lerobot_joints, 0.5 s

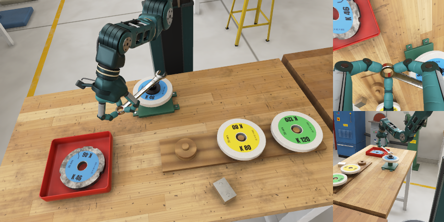R joints 34 25 88 -12 -79 -162, 466 -286 137, -5 6 -100, -59 80 7, 26, tips 0 -23 135, 18 10 136, -17 10 136. Torso joints 842. Base. Camera 966 -199 697, -63 7 -77, 22 97 -9
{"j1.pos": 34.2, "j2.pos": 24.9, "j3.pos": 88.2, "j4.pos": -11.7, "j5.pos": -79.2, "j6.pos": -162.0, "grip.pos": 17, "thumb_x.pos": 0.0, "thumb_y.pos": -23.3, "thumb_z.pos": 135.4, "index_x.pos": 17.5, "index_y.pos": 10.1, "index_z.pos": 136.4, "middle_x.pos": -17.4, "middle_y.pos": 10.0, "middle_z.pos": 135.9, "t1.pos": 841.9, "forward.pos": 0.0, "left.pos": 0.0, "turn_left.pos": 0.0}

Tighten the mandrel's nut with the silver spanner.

{"j1.pos": 42.6, "j2.pos": 34.2, "j3.pos": 68.0, "j4.pos": -14.1, "j5.pos": -69.0, "j6.pos": -156.6, "grip.pos": 7, "thumb_x.pos": 0.0, "thumb_y.pos": -7.3, "thumb_z.pos": 125.4, "index_x.pos": -3.4, "index_y.pos": -5.9, "index_z.pos": 115.4, "middle_x.pos": 2.6, "middle_y.pos": -4.0, "middle_z.pos": 116.9, "t1.pos": 842.0, "forward.pos": 0.0, "left.pos": 0.0, "turn_left.pos": 0.0}
